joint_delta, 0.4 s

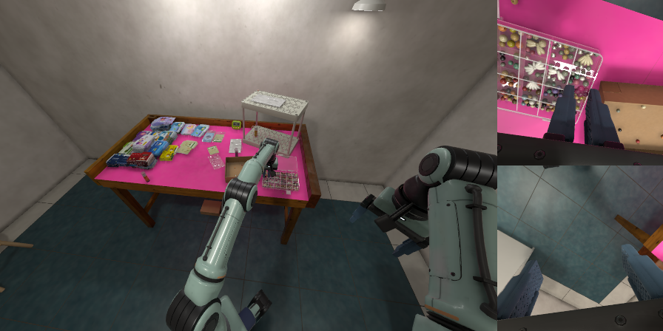R joints -46 35 -11 36 -17 111 29, 363 6 348, 0 0 -100, 0 100 0, 94. L joints 17 43 -15 41 -6 71 23, 464 486 71, 9 10 -99, -77 64 0, 16. Torso joints 179. Camera 10 64 755, 43 56 -71, 79 -61 0

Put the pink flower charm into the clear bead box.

R500499500501500499500500 L478532505491504515531497
